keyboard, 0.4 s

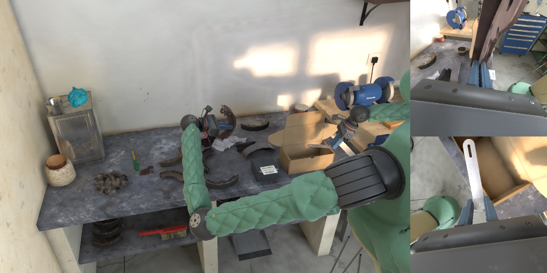R 628 1029 1392, -41 91 6, 14 0 99, 23. L 89 875 1360, 92 28 29, 26 16 -95, 3. Base. Camera 1209, -2 57 82, 100 4 0

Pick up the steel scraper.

R> a71 f5 s15 e16 x22 L> x3
